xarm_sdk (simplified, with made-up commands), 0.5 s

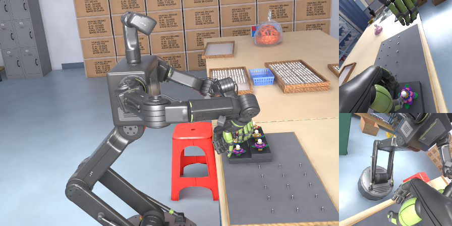R 402 -366 161, -1 -1 -100, -70 71 0, 24, tips 15 27 124, 21 66 125, 4 67 125, -13 67 122, -27 69 109. L 452 -126 106, -1 1 -100, -53 85 1, 24, tips 15 -27 124, 21 -67 125, 4 -66 125, -12 -67 122, -28 -69 109. Base. Camera 447 -1673 815, -16 92 -35, 99 14 -9
right.set_servo_cartesian([402.2, -365.6, 160.6, 179.9, -0.5, -135.6])
right.set_gripper_position(215)
right.move_thumb(14.5, 27.1, 124.3)
right.move_index(21.3, 66.4, 124.8)
right.move_middle(3.8, 66.5, 125.0)
right.move_ring(-12.8, 66.6, 121.5)
right.move_little(-27.2, 68.7, 109.0)
left.set_servo_cartesian([452.0, -125.6, 105.5, 179.2, -0.1, -147.9])
left.set_gripper_position(214)
left.move_thumb(15.1, -27.3, 124.4)
left.move_index(21.0, -66.6, 125.4)
left.move_middle(4.1, -66.5, 125.4)
left.move_ring(-12.5, -67.1, 121.7)
left.move_little(-27.8, -69.1, 109.1)
base.move(0.0, 0.0, 0.0)

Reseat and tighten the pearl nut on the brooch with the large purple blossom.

right.set_servo_cartesian([402.2, -365.6, 160.6, 180.0, -0.6, -135.6])
right.move_thumb(14.7, 27.2, 124.3)
right.move_index(21.8, 66.7, 124.8)
right.move_middle(3.8, 66.4, 125.0)
right.move_ring(-12.7, 66.4, 121.5)
right.move_little(-27.2, 68.8, 109.0)
left.set_servo_cartesian([450.8, -126.1, 101.7, 179.8, -0.1, -166.4])
left.move_thumb(15.1, -28.2, 123.9)
left.move_index(20.9, -66.2, 125.5)
left.move_middle(4.1, -66.8, 125.5)
left.move_ring(-12.5, -67.0, 121.7)
left.move_little(-27.7, -68.8, 109.1)
